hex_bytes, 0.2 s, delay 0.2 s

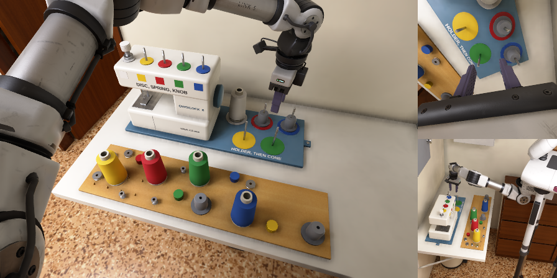R 185 429 498, 0 100 0, 47 0 88, 44. Base. Camera 588, -1 76 65, 100 1 0

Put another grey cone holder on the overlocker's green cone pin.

6566838207F78069DB998800800800
